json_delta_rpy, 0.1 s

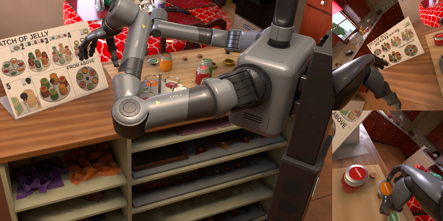R 753 -271 88, 1 -1 -100, 100 -2 1, 27, tips 17 17 108, 27 76 109, 6 44 68, -13 41 60. L 578 184 287, 0 0 -100, -100 0 0, 96, tips 17 13 122, 29 -106 123, 6 -107 125, -18 -107 121. Base. Camera -217 1118 870, 42 -73 -54, -85 -52 4

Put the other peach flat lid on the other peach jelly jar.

{"right": {"position": {"x": -22.6, "y": -16.2, "z": 10.5}, "rotation": {"roll": -0.2, "pitch": 0.0, "yaw": -1.8}, "grip": 0.12}}
